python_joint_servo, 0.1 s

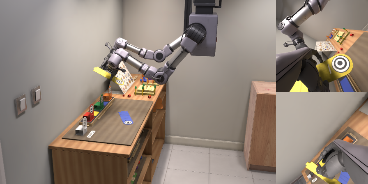R joints 46 -12 66 28 -83 91, 701 -7 307, 12 97 -21, 44 -24 -87, 18, tips 15 30 124, 22 64 125, 5 63 125, -11 40 66, -27 38 59. L joints 31 -9 90 41 -91 -80, 606 56 246, 39 -23 -89, 0 97 -25, 37, tips 15 -11 114, 24 -81 115, 5 -45 63, -12 -43 56, -28 -40 51. Torso joints 686. Base. Camera -24 2187 853, 19 -93 -31, -98 -21 0
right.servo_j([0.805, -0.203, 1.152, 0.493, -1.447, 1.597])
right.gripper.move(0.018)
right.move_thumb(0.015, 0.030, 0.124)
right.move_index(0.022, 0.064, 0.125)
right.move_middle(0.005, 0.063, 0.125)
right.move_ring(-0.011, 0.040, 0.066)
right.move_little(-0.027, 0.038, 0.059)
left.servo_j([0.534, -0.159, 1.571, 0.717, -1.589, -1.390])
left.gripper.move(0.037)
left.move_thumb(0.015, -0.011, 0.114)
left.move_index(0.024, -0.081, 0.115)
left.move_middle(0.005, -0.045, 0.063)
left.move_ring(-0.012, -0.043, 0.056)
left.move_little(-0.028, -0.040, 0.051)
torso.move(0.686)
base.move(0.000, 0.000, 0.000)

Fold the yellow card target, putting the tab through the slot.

right.servo_j([0.819, -0.217, 1.114, 0.494, -1.425, 1.589])
right.gripper.move(0.013)
right.move_thumb(0.015, 0.034, 0.124)
right.move_index(0.022, 0.060, 0.125)
right.move_middle(0.005, 0.059, 0.125)
left.servo_j([0.534, -0.158, 1.571, 0.716, -1.588, -1.390])
left.gripper.move(0.022)
left.move_thumb(0.017, -0.026, 0.111)
left.move_index(0.023, -0.067, 0.111)
left.move_little(-0.027, -0.040, 0.051)
